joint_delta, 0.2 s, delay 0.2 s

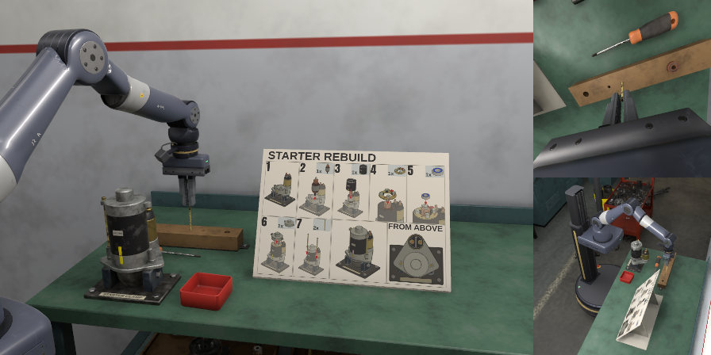R joints 4 57 53 0 70 -14, 656 -41 121, 0 0 -100, -17 99 0, 8. Torso joints 509. Camera -300 -674 495, 88 38 -27, 39 -92 -2

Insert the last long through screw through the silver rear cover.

R500487486500528496492
